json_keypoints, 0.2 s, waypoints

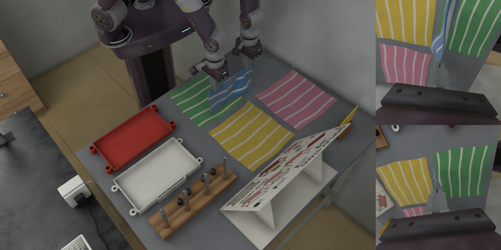R 398 41 187, 0 1 -100, -99 -13 0, 2. L 379 207 187, 0 -1 -100, -99 -13 0, 2. Base. Camera 1123 -462 1122, -54 27 -80, 54 84 -8
{"right": {"points": [398.5, 39.8, 307.0, 409.4, 42.3, 187.0, 387.4, 39.5, 187.0]}, "left": {"points": [378.6, 208.4, 306.5, 368.1, 206.0, 186.5, 390.0, 209.0, 186.5]}, "base": [0.0, 0.0, 0.000]}

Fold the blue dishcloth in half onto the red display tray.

{"right": {"points": [400.9, -3.5, 308.3, 411.0, -2.0, 188.3, 391.1, -4.5, 188.3]}, "left": {"points": [380.3, 164.4, 308.8, 371.3, 162.1, 188.7, 391.1, 164.8, 188.8]}, "base": [-0.1, 0.0, 0.000]}
